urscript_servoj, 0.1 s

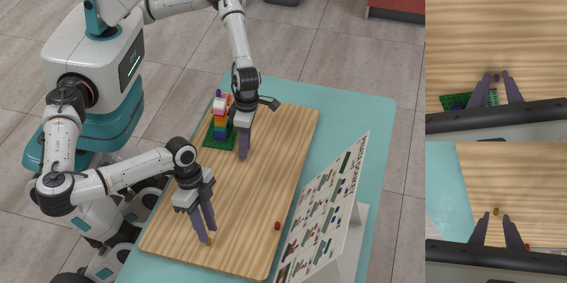R joints 92 74 -91 118 -103 82 -120, 453 -358 58, 27 -7 -96, 25 97 0, 33. L joints 112 4 -122 82 -62 65 65, 474 5 32, 0 0 -100, 0 -100 0, 33. Torso joints 198. Base. Camera 733 -1436 1348, -18 73 -66, 97 24 0
servoj([1.6047, 1.2919, -1.5946, 2.0608, -1.7983, 1.4311, -2.0986]) # right
rq_move(188) # right
servoj([1.9497, 0.0785, -2.1333, 1.4352, -1.0790, 1.1407, 1.1368]) # left
rq_move(189) # left
set_torso([0.198])
set_base([0.000, 0.000, 0.0000])

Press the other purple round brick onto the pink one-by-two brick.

rq_move(241) # left
